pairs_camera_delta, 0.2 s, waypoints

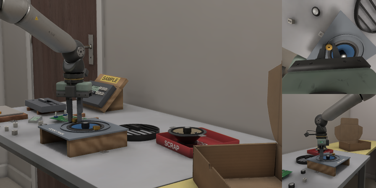R -222 80 1578, 0 99 16, 98 3 -19, 21. Camera 408, 0 -99 -16

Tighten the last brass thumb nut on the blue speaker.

position x=+0 y=-2 z=+0 rotation rx=+0.0 ry=+0.1 rz=+0.0 grip=+14
